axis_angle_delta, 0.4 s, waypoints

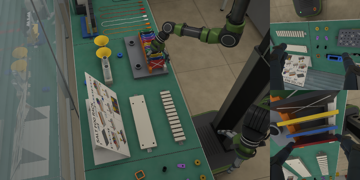R 363 -386 97, 3 27 -96, -98 20 2, 101, tips 0 -57 145, 12 53 147, -12 69 147. L 367 339 371, 10 -26 -96, 24 94 -23, 126, tips 0 75 145, 12 -74 147, -12 -74 147. Base. Camera 807 560 1299, -17 -54 -83, -95 30 0

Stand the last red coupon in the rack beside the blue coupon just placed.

right position: 0.1 0.1 -0.3; rotation: 0.11 0.95 0.30 0.6; gripper: 8.7; thumb: 0.0 1.7 0.1; index: 0.0 -2.5 -0.1
left position: 0.0 0.0 0.0
base: 0.0 0.0 0.0
